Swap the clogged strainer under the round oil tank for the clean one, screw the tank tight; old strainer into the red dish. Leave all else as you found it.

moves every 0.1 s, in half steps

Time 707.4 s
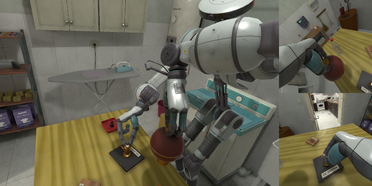C528 R496636389508579439400505493002t522542653i524572655m509556578e525637531 L534587360501600500486500599027t520467653i529419655m505420654e609493316

Rt500492500i499509499m500498503
Rt500492500i499509500m500500505
Rt499495500i499508500m500499510 Lt504463486i500529489m502511496
R501498502t499499500i499503500 L499498502
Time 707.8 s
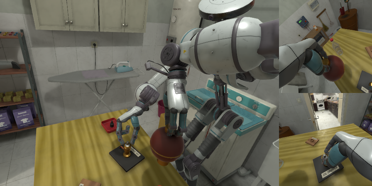C528 R496636389508579439400505493013t522534653i523581655m509555584e525637531 L534587360501600500486500599027t520467653i530419655m505420654e609493316

R498494515m499501505 L486496510
R497492532i500499500m500500503 L473496520
R496492551499502496500m500499504 L459496531
R497498561496506493500m500499504e512500555 L452496537
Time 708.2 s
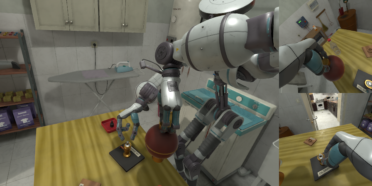C528 R496634397508579439400506494013t521535653i523581655m509554591e526637536 L528587365501600500486500599027t520467653i531419655m506420655e602490319

R506512550492514488500e528514546 L447494540
R516530535488522481500e550530527 L441494542
R523540521487526477500e562540511 L436496546
R523542514488526479500e564540506 L431494549
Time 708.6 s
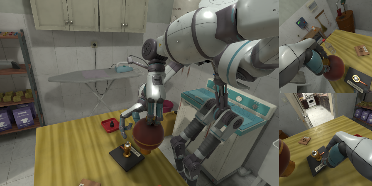C528 R498639403509573432402517506012t521535653i523581655m509554593e534642543 L517586372501600500486500599027t520467653i531419655m506420655e587486327

R519544509488524481500e559536504 L430494552t506463487
R518546503489520484500e552530501 L431494551
R512544497 L438494545502500501500
R506538492499504498500 L445496539e449502533
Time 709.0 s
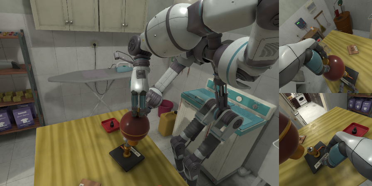C528 R502649404507567426406529517012t521535653i523581655m509554593e545648544 L502586384501600501486500599027t520467653i531419655m506420655e572484337

R502522493 L458508529e455524517
R501508498 L471520521e461542503
L486532510t507462486e473546493
R500500500 L495530504e484532494
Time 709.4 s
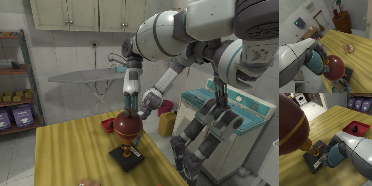C528 R502651403507567426406529518012t521535653i523581655m509554593e546649544 L497591388501600501486499599027t520467653i531419655m506420655e564491339

L500524500e491520496
L502518499e495512497
L502510499e499508496
L502502499
